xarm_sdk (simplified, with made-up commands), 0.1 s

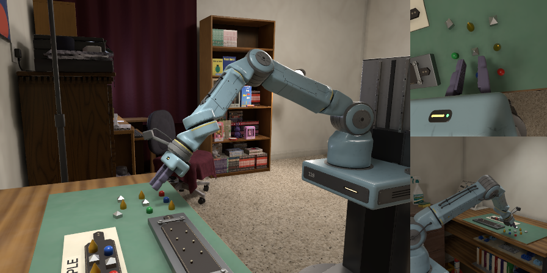R 799 65 843, 67 0 -74, -1 -100 -1, 24. Base. Camera 965 822 1095, -37 -91 -17, -93 38 0
arm.set_servo_cartesian([798.6, 64.5, 842.8, -178.9, -42.3, -1.5])
arm.set_gripper_position(282)
base.move(0.0, 0.0, 0.0)

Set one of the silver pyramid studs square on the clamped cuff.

arm.set_servo_cartesian([803.4, 64.3, 838.0, -179.1, -42.5, -1.1])
